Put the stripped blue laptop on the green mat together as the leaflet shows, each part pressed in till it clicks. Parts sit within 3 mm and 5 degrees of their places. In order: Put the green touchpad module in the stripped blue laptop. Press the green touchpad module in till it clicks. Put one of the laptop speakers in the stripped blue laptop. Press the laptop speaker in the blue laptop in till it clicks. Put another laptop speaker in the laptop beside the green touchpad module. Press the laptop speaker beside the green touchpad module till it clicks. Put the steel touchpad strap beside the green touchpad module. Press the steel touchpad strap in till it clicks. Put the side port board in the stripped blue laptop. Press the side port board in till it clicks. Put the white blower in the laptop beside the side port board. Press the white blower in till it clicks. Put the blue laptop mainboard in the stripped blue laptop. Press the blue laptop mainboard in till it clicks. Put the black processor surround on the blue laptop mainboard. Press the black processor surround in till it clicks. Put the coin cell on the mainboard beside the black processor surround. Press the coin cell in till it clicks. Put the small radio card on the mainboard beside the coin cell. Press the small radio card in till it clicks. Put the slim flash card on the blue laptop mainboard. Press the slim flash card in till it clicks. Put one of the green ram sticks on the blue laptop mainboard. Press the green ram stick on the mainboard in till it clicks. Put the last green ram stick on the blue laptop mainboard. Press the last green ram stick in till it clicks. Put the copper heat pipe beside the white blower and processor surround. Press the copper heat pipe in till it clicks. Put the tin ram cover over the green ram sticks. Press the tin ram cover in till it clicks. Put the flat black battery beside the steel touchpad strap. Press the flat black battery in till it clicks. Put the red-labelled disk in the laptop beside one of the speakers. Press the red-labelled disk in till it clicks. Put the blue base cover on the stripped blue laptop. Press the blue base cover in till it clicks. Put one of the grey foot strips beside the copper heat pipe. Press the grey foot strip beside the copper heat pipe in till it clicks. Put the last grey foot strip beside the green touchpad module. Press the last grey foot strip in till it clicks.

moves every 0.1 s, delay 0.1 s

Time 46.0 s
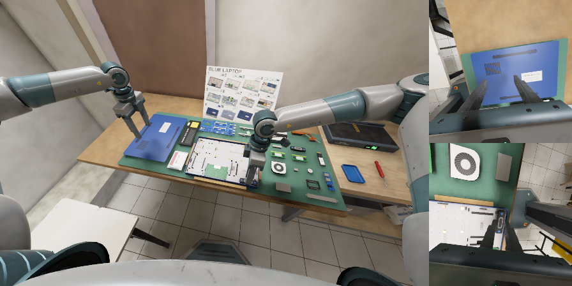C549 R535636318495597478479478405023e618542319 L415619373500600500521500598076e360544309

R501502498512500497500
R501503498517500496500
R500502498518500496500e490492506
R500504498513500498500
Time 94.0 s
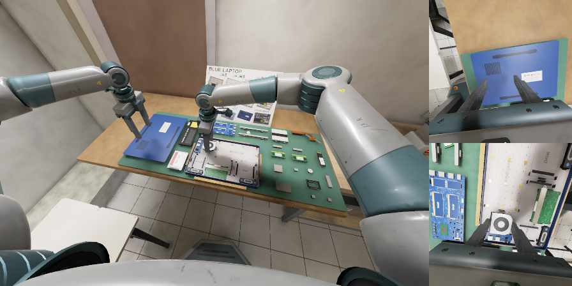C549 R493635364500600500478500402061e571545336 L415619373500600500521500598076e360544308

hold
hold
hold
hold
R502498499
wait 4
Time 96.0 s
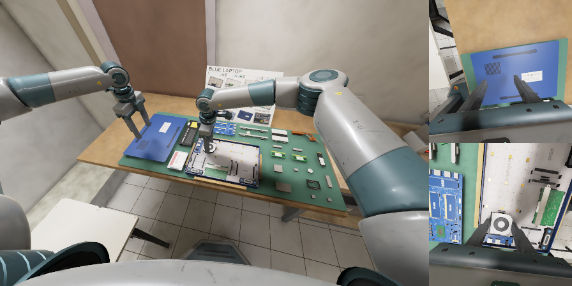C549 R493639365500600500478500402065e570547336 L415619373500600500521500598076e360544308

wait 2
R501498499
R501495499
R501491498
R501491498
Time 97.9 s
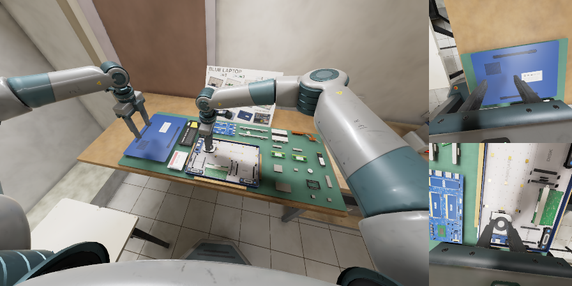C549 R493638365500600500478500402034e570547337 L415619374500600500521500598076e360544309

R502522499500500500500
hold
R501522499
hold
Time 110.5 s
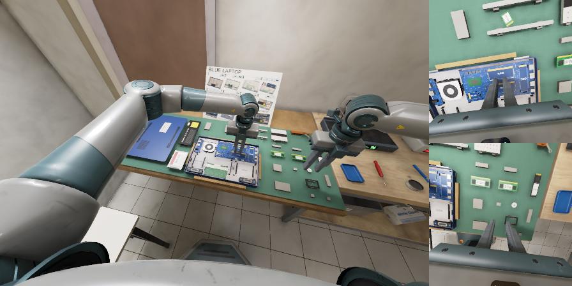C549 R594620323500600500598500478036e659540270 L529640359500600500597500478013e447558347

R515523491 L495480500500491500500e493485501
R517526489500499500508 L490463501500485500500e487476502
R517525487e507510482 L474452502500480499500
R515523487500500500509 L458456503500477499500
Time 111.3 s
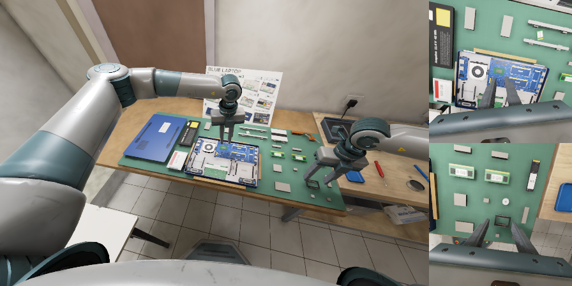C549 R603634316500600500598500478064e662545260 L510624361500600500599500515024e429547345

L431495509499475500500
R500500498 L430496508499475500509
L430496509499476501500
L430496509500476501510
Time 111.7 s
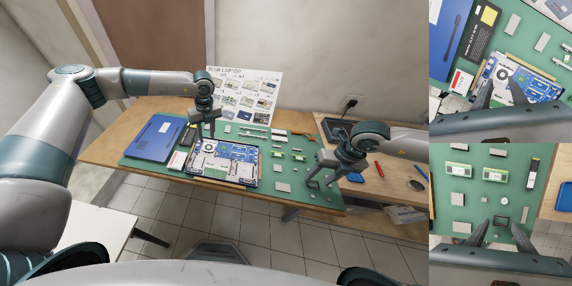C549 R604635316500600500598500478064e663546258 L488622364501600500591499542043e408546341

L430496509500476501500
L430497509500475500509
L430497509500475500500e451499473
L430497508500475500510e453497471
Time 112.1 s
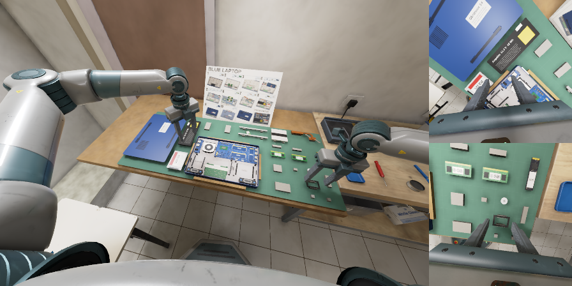C549 R604635316500600500598500478064e663546258 L463621368501600500573499568062e386546331

L430496508500475500500
L430496509500475501504
L431496509500476501500
L433497509500476501500
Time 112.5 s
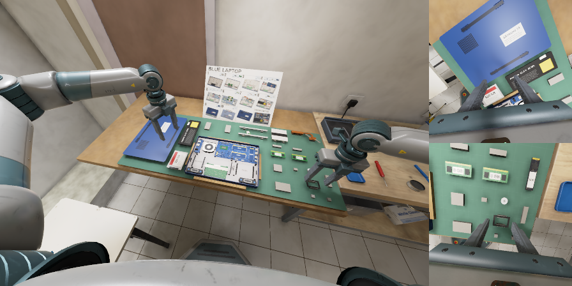C549 R604634316500600500598500478064e663546258 L441620371500600500552500586076e372545321

L437497508500478500500
L443497507500480500500
L451497506500483500500e482498482
L460497505500486501500
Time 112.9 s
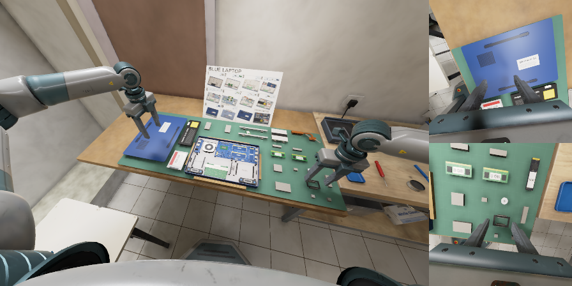C549 R604634316500600500598500478064e663546258 L422619374501600500530500595076e363545312

L474498503500490501500
hold
hold
L498499499
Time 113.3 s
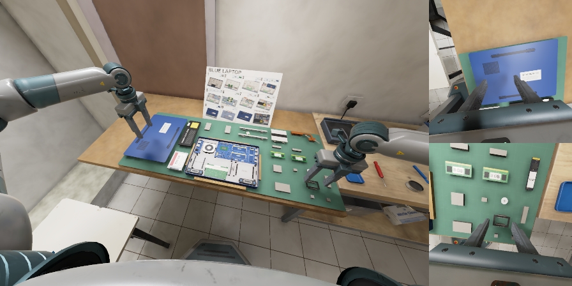C549 R604636316500600500598500478064e663546259 L415620375500600500522500598076e360546310

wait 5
L501499499
hold
hold
hold
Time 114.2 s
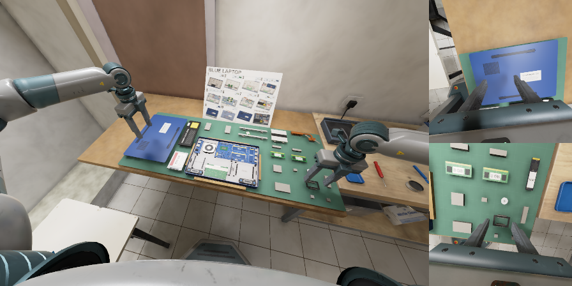C549 R604636316500600500598500478064e663546259 L415620375500600500522500598076e360546310

R500507499
R501514499
R501518498
R501516498
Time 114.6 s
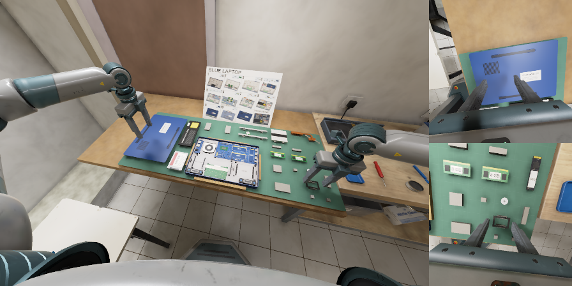C549 R604639316500600499598500478064e663547259 L415620375500600500522500598076e360546310

R500511499
R500506499
hold
hold
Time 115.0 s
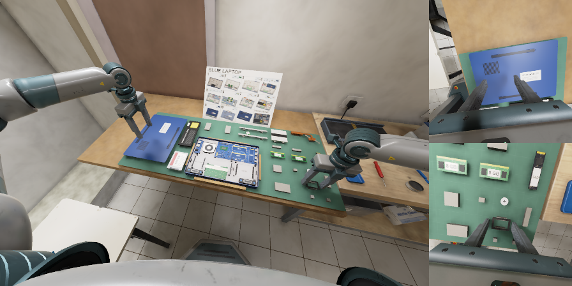C549 R604642316500600500598500478064e663548260 L415620375500600500522500598076e360546310

hold
R500499499501500500485
hold
hold
hold
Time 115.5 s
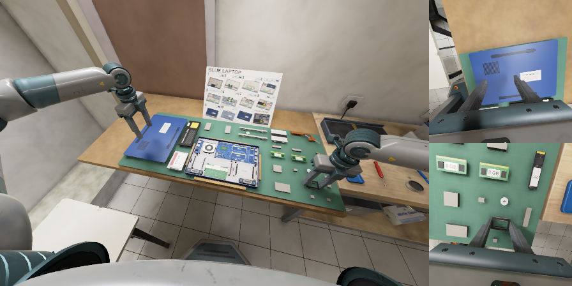C549 R604642316500600500598500478051e663549259 L415620375500600500522500598076e360546310

R499493499
R499482499500500500497
R495470502
R488461505
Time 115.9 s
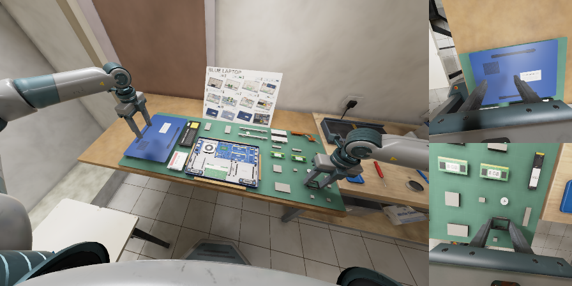C549 R604640316500600500598500478051e663548259 L415620375500600500522500598076e360546310

R474462512e490484528
R459470520e482482548
R448480527
R441489530
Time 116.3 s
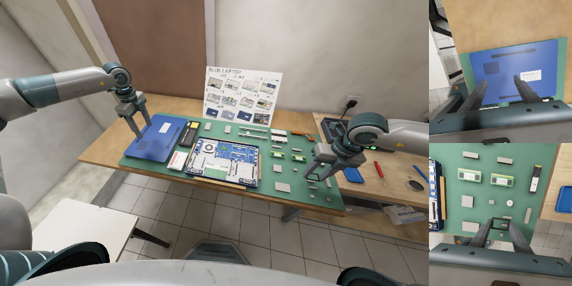C549 R595628321500600501598500478051e659542270 L415619375500600500522500598076e360545310

R438495531
R437498530
R437499531e454493566
R437499531
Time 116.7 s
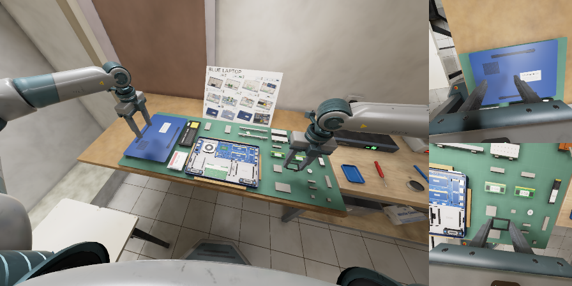C549 R576626330500600500598500478051e646539292 L415620375500600500522500598076e360545310

R437499531
R437499531
R437499531
R438499532e442499546
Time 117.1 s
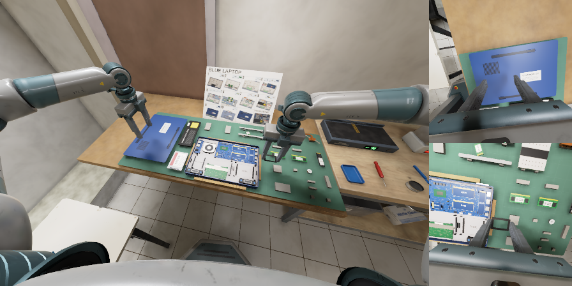C549 R556627341500600500598500478051e629539311 L415620375500600500522500598076e360546310

R438499531
R438499531
R438500531
R440501530
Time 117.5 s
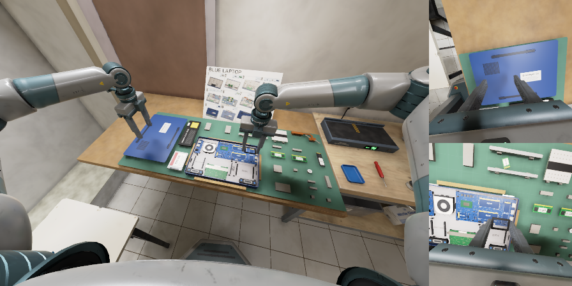C549 R535626352500600500598500478051e610539324 L415620375500600500522500598076e361545310

R444504528
R450508525
R461515520
R473521513
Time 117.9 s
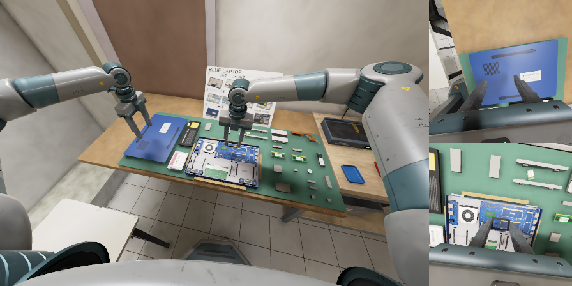C549 R518628361500600500598500478051e593542331 L415620375500600500522500598076e361545309

R486524508
R494522503
R498516500
R500509499
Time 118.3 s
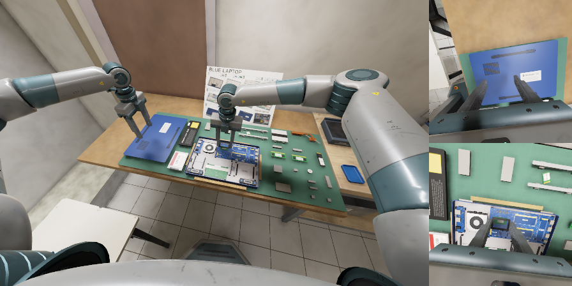C549 R512635364500600500598500478051e589547333 L415620374500600500522500598076e361545309

hold
hold
hold
hold
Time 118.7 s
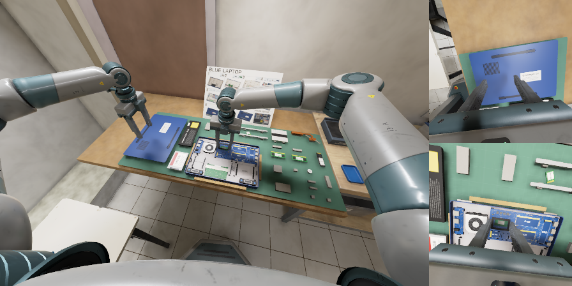C549 R512637364500600500598500478051e589548333 L415620375500600500522500598076e361545309

hold
hold
R502499499e497499501
Re498499501
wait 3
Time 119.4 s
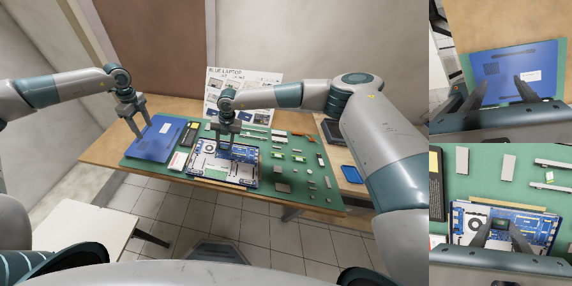C549 R512638364500600500598500478051e589548333 L415621375500600500522500598076e361546310

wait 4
R501501499
R502504498499501500500
R502506498
R501506498
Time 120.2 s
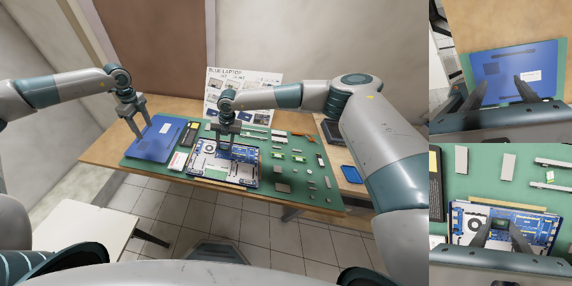C549 R512639364500600500597500477051e589549333 L415621375500600500522500598076e361546310

R501505499
hold
hold
R501500499501500500504
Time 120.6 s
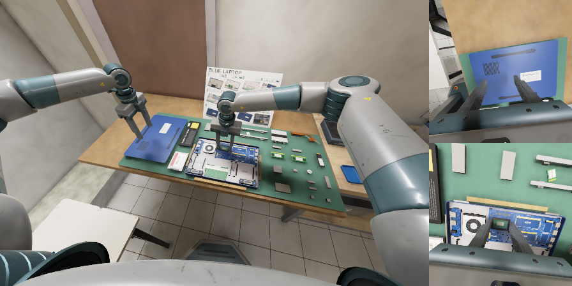C549 R512641364500600499597500477051e588550333 L415621375500600500522500598076e361546310

hold
hold
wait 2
R500497499
R500494499
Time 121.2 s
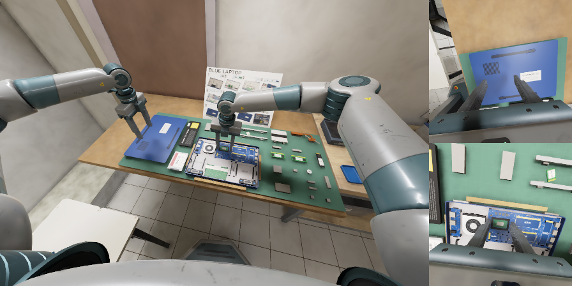C549 R513641364500600500597500477055e588550333 L415621375500600500522500598076e361546310

R500494499
R501495499500499500500
hold
hold
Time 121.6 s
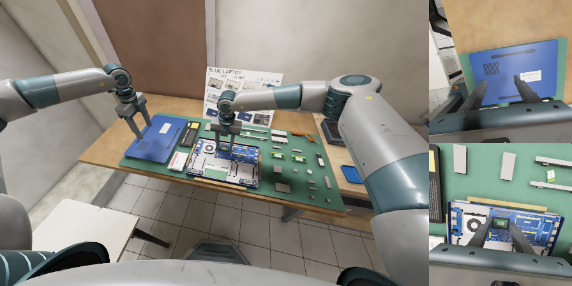C549 R512640364500600500598500478055e589549333 L415621375500600500522500598076e361546310

R501499500
R501499500500500500487
hold
hold
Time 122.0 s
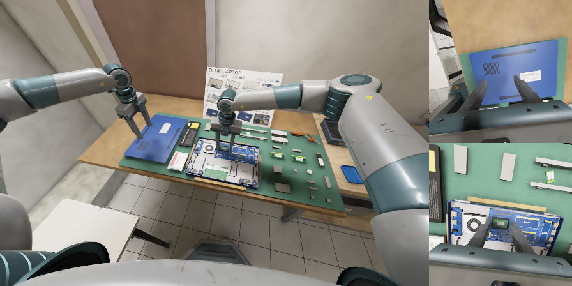C549 R513639364500600500598500478049e589549333 L415621375500600500522500598076e361546310

hold
R501500498
R500503498
R500507499
R501511499
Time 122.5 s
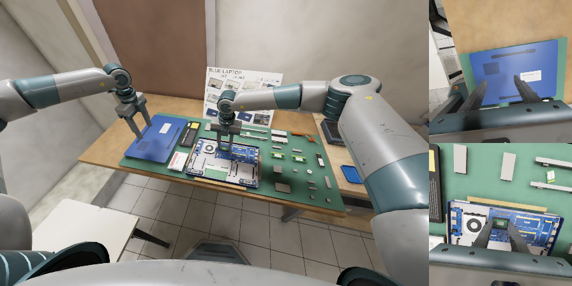C549 R512640364500600500598500478042e588549333 L415621375500600500522500598076e361546310

R501514499
R501518499
R501522499
hold
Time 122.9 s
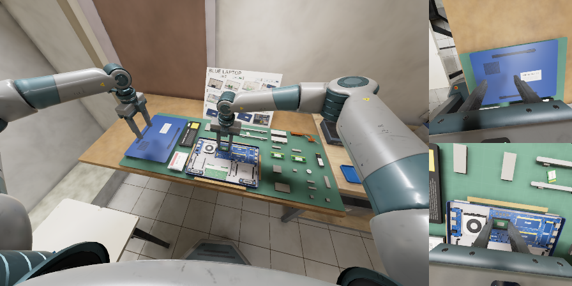C549 R512641365500600501598500478042e588550334 L415621375500600500522500598076e361546311

hold
hold
R502521498
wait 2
R502510498
R502497498
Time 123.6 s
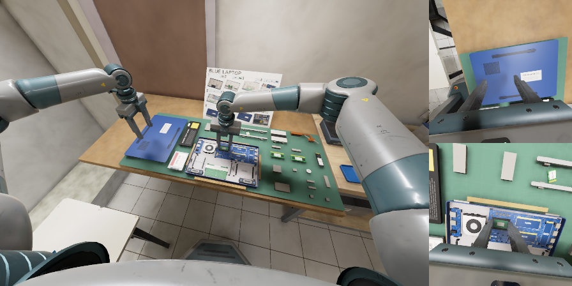C549 R512641365500600500598500478042e588551334 L415621376500600500522500598076e361546312

R505480497
R511464495
R525454490e526469491
R541458483
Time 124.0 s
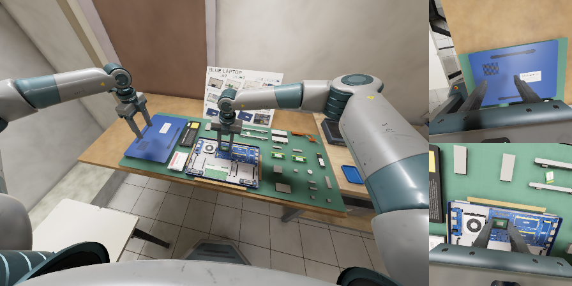C550 R513637363500600500598500478042e590547332 L416621375500600499522501598076e361546309

R555472479 L501498497
R563485478500500500497
R566494478
R567498477
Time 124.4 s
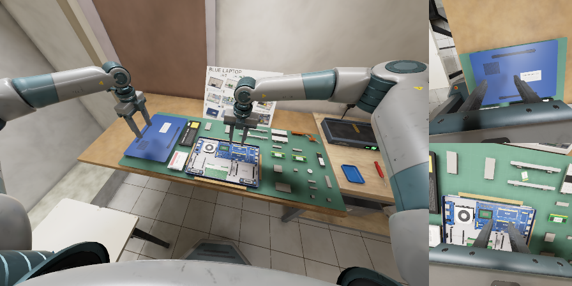C549 R531625358500600501598500478039e610538324 L415620375500600500522500598076e361545310

R567499476e555498465
R567500475e555499461
R567500476e553500458
R567500476499500500496e551502455
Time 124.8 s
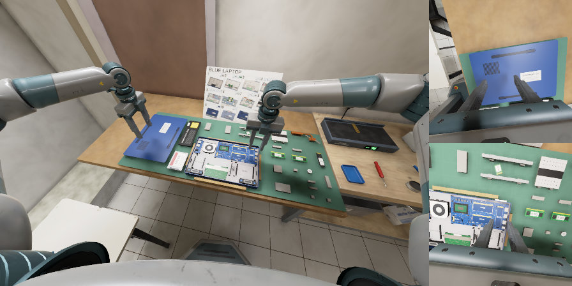C549 R552625350500600501598500478039e629539311 L415620374500600500522500598076e360546309

R567500476e550502451
R567499476e545502450
R567499476
R566500476
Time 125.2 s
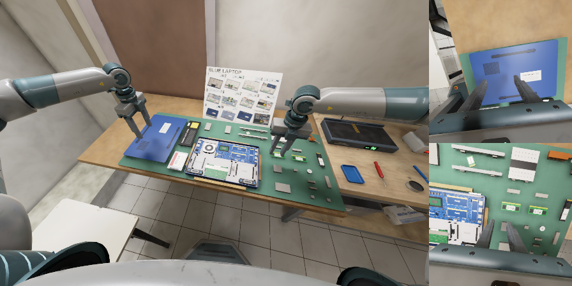C549 R571625344499600500598501478035e641539298 L415620375500600500522500598076e360546310

R565501477
R563502477500500499497
R558505479e525506453
R551509482
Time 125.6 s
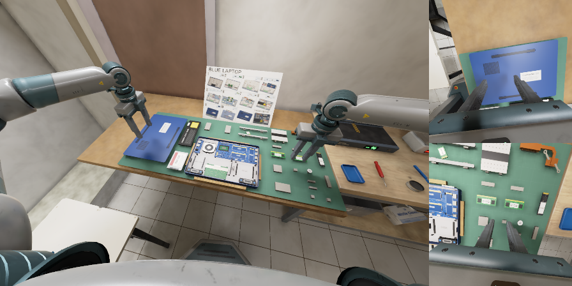C549 R595625336499600500598501478032e656541276 L415620375500600500522500598076e360545310

R538516486
R525522490
R513522494
R506519497
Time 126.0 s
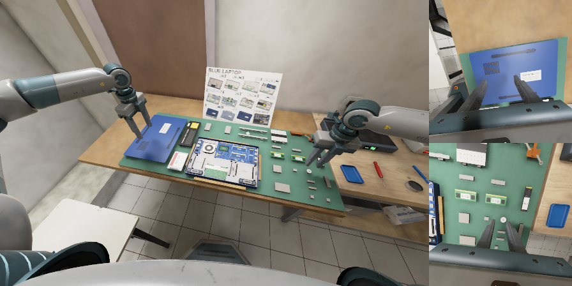C549 R607632332500600500598500478032e660545268 L415621375500600500522500598076e360546310

R502512499
hold
hold
hold
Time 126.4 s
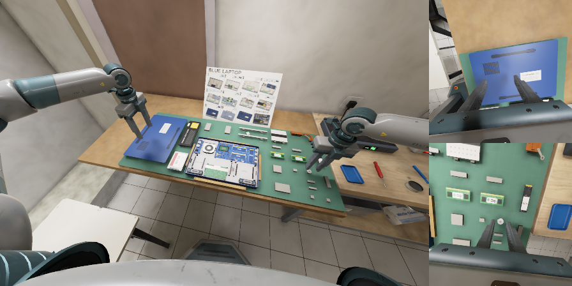C549 R608636332500600500598500478032e660546268 L415621375500600500522500598076e360546310

hold
hold
R499499499
R498499499
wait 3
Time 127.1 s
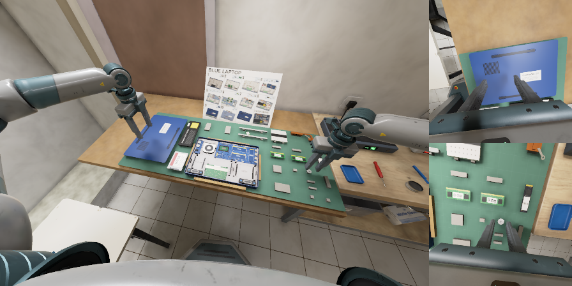C549 R608636332500600500598500478032e660546268 L415621375500600500522500598076e360546310

R500506499
R500513499
R500517498
R500515498
R500510499
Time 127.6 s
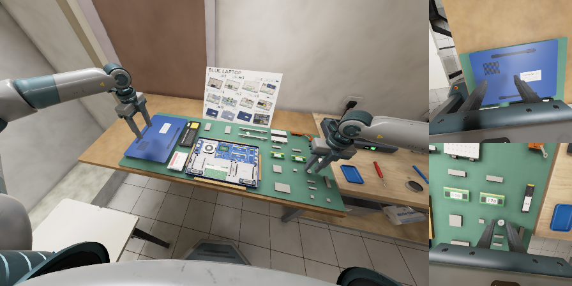C549 R608639332500600500598500478032e660547269 L415621375500600500522500598076e360546310

R500505499
hold
hold
hold
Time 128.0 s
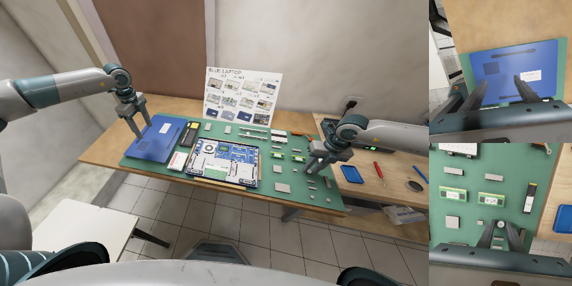C549 R608642332500600500598500478032e659548269 L415621375500600500522500598076e360546310

R500500499500500500485
hold
hold
R499499499500500500497
R499493499
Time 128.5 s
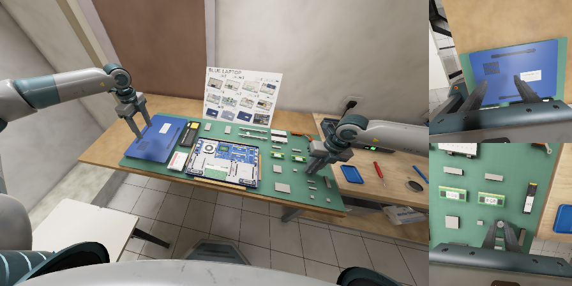C549 R608642332500600500598500478018e659548269 L415621375500600500522500598076e360546310

R499481499
R494469500
R484461502e497484507
R469463506e491483521
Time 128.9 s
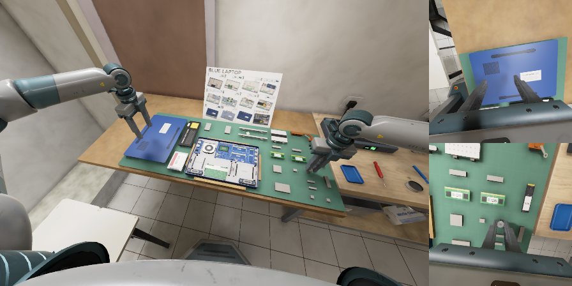C549 R606634332500600500598500478018e659546269 L415620375500600500522500598076e360546310

R452472510e483484537
R440482513e475487550
R434491514e467491558
R431495514e462493560
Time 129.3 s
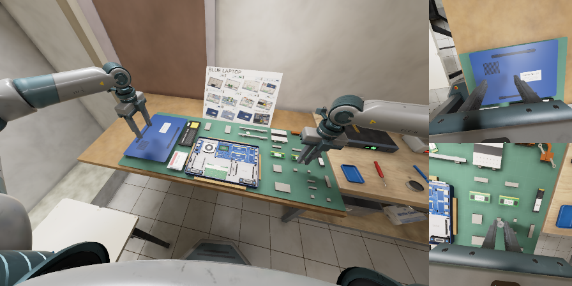C549 R589627336501600500598499478018e653540283 L415620375500600500522500598076e360546310

R430498513e459497559
R430499513e456498557
R430499513e454498554
R430500514e450498552
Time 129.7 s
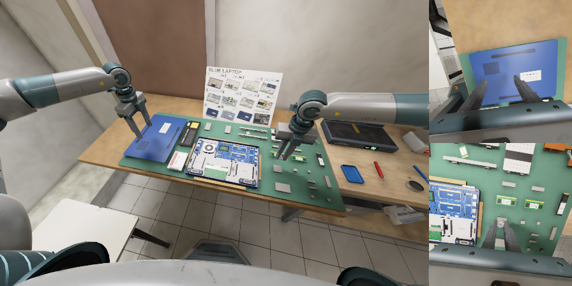C549 R567627341501600500598499478018e639539301 L415620375500600500522500598076e360546310

R430499514e446500550
R430499514e443500547
R430499514e442501543
R431500513e441502539
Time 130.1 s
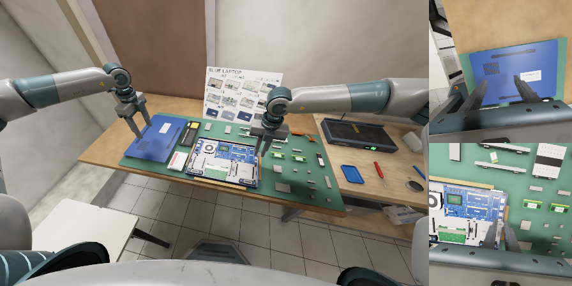C549 R544627346501600500598499478018e621539317 L415620375500600500522500598076e360546310

R432501513e441505535
R436503513e443505530
R442507512
R454514509
